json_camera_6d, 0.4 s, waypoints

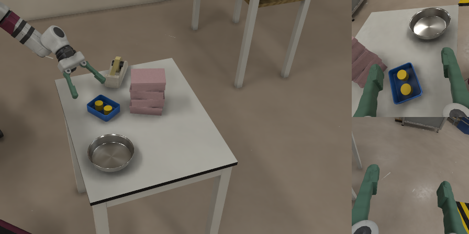R -448 414 893, 91 28 31, 4 68 -74, 100. L -297 -102 1443, 58 82 -3, -71 48 -51, 100. Camera 1071, 5 -72 -69
{"right": {"position": [-0.448, 0.414, 0.893], "rotation": [0.411, -0.683, -0.604, 0.042, 0.676, -0.736], "gripper": 0.100}, "left": {"position": [-0.297, -0.102, 1.443], "rotation": [0.402, -0.318, -0.859, -0.710, 0.484, -0.512], "gripper": 0.100}}

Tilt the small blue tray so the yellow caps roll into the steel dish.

{"right": {"position": [-0.448, 0.414, 0.892], "rotation": [0.411, -0.683, -0.604, 0.042, 0.676, -0.736], "gripper": 0.100}, "left": {"position": [-0.269, -0.099, 1.494], "rotation": [0.578, -0.249, -0.777, -0.583, 0.540, -0.607], "gripper": 0.100}}
